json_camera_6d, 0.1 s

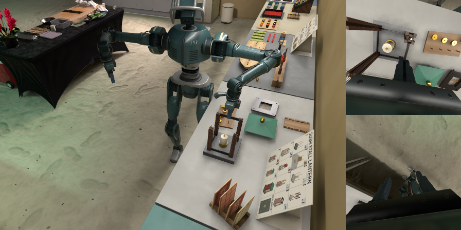R -383 -230 1433, 4 75 66, -43 -58 69, 66. L 319 6 1296, 4 75 66, 44 -60 67, 4. Base. Camera 1086, -4 -75 -66
{"right": {"position": [-0.383, -0.230, 1.433], "rotation": [-0.899, 0.318, -0.299, -0.435, -0.584, 0.685], "gripper": 0.066}, "left": {"position": [0.319, 0.006, 1.296], "rotation": [-0.899, -0.263, 0.350, 0.436, -0.603, 0.668], "gripper": 0.004}, "base": [0.000, 0.000, 0.000]}

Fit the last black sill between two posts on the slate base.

{"right": {"position": [-0.383, -0.230, 1.433], "rotation": [-0.899, 0.318, -0.300, -0.435, -0.585, 0.685], "gripper": 0.066}, "left": {"position": [0.321, 0.032, 1.320], "rotation": [-0.899, -0.263, 0.350, 0.437, -0.569, 0.696], "gripper": 0.000}, "base": [0.000, 0.000, 0.000]}
